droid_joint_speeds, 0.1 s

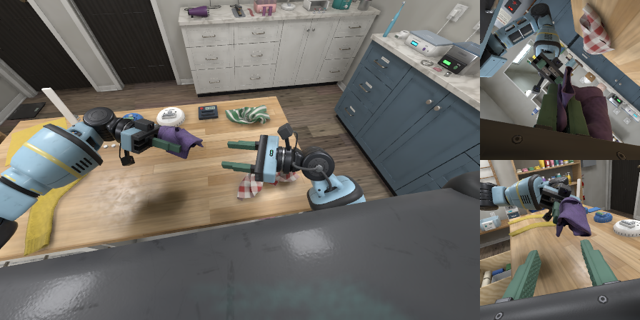R joints 22 18 -17 129 -108 56 -42, 404 -31 1030, 36 93 -11, 93 -36 6, 53. L joints 75 40 -64 80 145 -79 -59, 460 105 1024, -40 -90 -17, 83 -27 -49, 8. Torso joints 472. Base. Head -10 55. Camera 140 -12 1381, 57 -10 -82, -17 -99 0

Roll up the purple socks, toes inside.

[0.16, 0.16, 0.01, 0.01, 0.03, 0.29, 0.29, 0.45, 0.05, 0.07, -0.09, 0.05, 0.06, 0.07, 0.64, 0.94, 0.000, 0.000, 0.000, 0.00, 0.00, 0.00]
